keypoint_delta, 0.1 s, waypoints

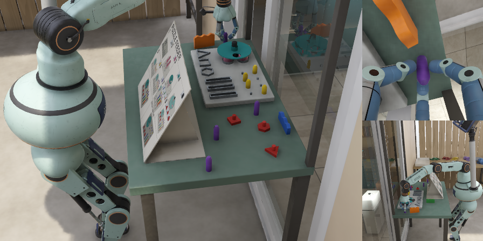R 158 937 1724, 7 100 5, 64 -8 76, 21, tips 0 -19 146, 16 9 146, -16 10 146. Base. Camera 978, -2 63 78, 100 3 0

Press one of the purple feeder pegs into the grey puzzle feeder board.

R500500500514499516487503484t500506500i494497500m506496500 B500500500
